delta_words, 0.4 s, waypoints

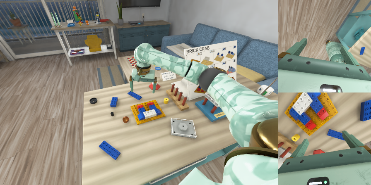R 21 409 478, 0 100 0, -99 0 11, 110. L -553 217 56, 0 100 0, 83 0 56, 110. Base. Camera 1279, 0 67 74, 100 0 0

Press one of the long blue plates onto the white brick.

R left 47 down 21 away 40 cw 28 open 1 L right 0 tipaway 0 B500500500
